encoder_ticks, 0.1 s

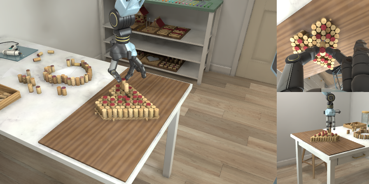R joints 18 58 -18 90 24 36 95, 690 -369 148, -1 -2 -100, -79 -61 2, 17, tips 0 -22 176, 30 103 173, 0 18 178, -30 94 176. Torso joints 651. Camera 534 640 722, 7 -84 -54, -99 -10 2
2251,2704,1847,3074,2319,2456,3133,17,0,-22,176,30,103,173,0,18,178,-30,94,176,651

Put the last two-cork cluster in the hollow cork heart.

2235,2706,1829,3085,2340,2459,3188,2,0,-17,174,30,108,170,0,9,175,-30,94,176,651
